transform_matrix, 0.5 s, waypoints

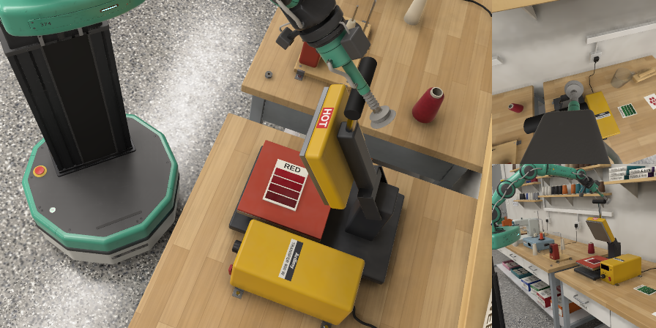R 692 418 494, 62 41 -66, 55 -83 0, 40. Camera 1021 -45 1206, -41 27 -87, 42 90 8
matrix: 0.556 0.552 0.622 0.692 0.365 -0.834 0.414 0.418 0.747 -0.003 -0.665 0.494; gripper: 0.040

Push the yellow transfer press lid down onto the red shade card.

matrix: 0.531 0.529 0.662 0.629 0.326 -0.849 0.416 0.354 0.782 -0.005 -0.623 0.440
